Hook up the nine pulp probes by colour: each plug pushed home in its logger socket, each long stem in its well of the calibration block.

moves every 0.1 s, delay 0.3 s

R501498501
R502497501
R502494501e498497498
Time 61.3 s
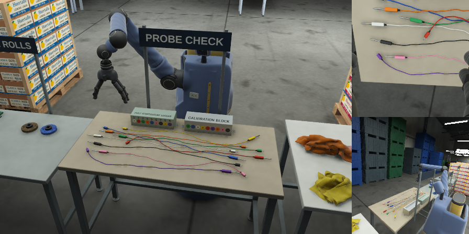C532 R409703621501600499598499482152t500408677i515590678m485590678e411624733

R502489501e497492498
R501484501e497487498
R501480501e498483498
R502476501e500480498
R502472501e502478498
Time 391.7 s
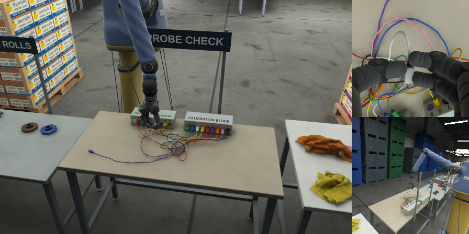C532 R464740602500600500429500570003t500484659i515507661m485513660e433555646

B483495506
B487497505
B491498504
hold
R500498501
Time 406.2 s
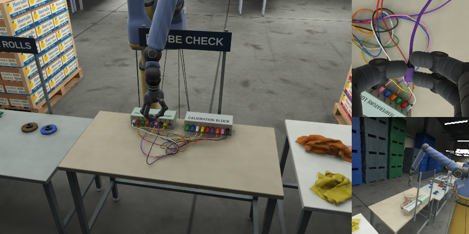C532 R472726600498600500411498454003t500485659i515508661m485513660e502547662

R512531535498513514500
R511532535498514514500
R511532535498514514500
R511532535498513514500
R512532533498513514500
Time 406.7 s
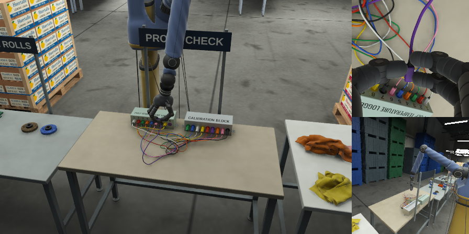C532 R477742616475597500406475476003t500485659i515508661m485513660e513554660

R512533531499513514500
R512536528500513514500
R511537525500513513500
R509533519500511511500
R506525513501508509500e490552488
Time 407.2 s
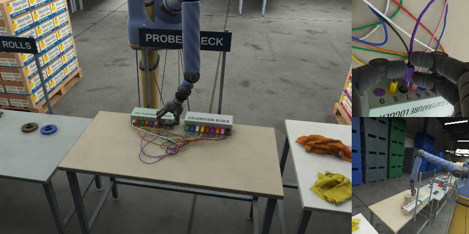C532 R483760634451587507413451499003t500485659i515508661m485513660e517576652

R503512507e492533493
R501502503500501501500e495514497
hold
hold
hold
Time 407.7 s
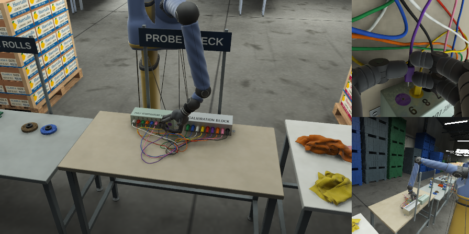C532 R486771639441580515421440509003t500485659i515508661m485513660e513595647

hold
hold
hold
hold
R502499508499501500500
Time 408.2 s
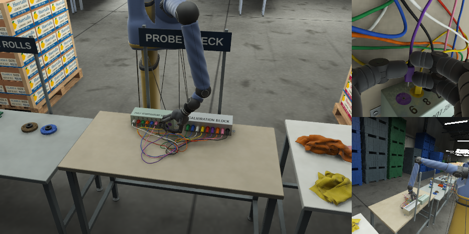C532 R486771639442580515420440509003t500485659i515508661m485513660e513595647

R504499514498501500500
R503499516498501501500
R502499513
R501499510499501500500
R501498508
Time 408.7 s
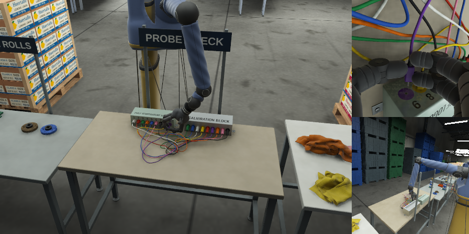C532 R488771643441580514421440512003t500485659i515508661m485513660e513595647

R501498508
R500499508t500521486i500481488m500481490
R500499506
hold
hold
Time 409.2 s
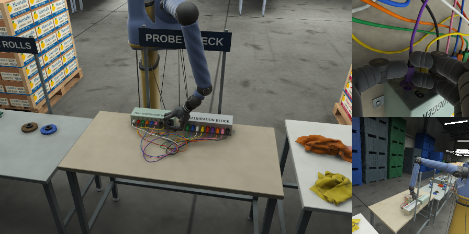C532 R489771647441580513421440513003t500485659i515508661m485513660e512595647

R500499506
R501499509
R501499511
R501499511
R501499509
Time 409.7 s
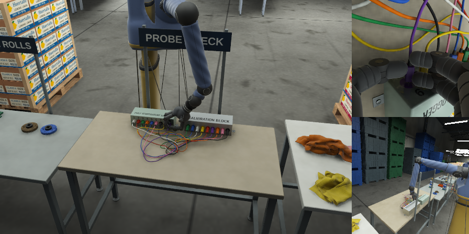C532 R489771648441580514421440513003t500485659i515508662m485513660e512595647

hold
hold
R500499505t500519487i500484488m500483491
R499499502t500508493i500496494m500493496
R499499501t500496498i500509497m500505499
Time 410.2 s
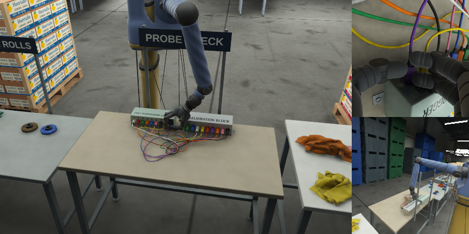C532 R489771649441580513421440513003t500485659i515508662m485513660e512595647

Rt500491500i500514498m500509500
Rt500490501i500515500m500510501
Rt500493501i500510501m500509501
Rt500498500i500504501m500507501
R499497501
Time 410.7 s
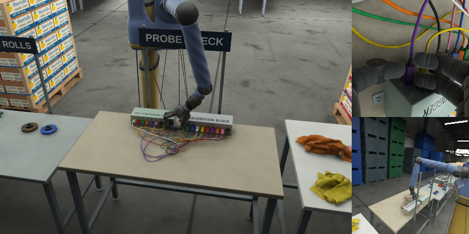C532 R489772649441580514421440513019t500478658i515519659m485519659e512595647

R502490498t500501500i500499500
R506482494m500499500
R506476492499500498500m500497500
R504473494499500495500e509470508
R500469497498500492500e517457514
